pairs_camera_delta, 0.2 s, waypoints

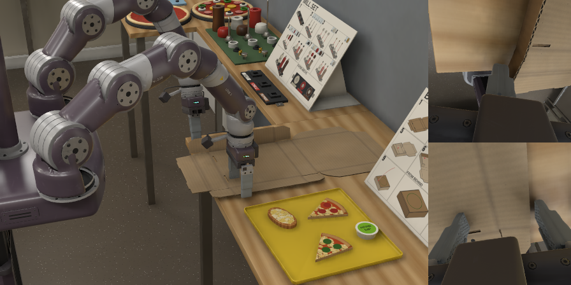R 70 110 1733, 2 89 46, 28 44 -86, 93. L -53 -16 1915, 10 98 15, 26 12 -96, 0. Base. Camera 1896, -1 -87 -49

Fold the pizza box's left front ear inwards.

R: position x=-2 y=+7 z=+3 rotation rx=-1.3 ry=-0.1 rz=+0.0 grip=+1 | L: position x=-5 y=+26 z=-19 rotation rx=+2.5 ry=-0.4 rz=+0.7 grip=+1 | base forward=+0 left=+0 turn_left=+0.0
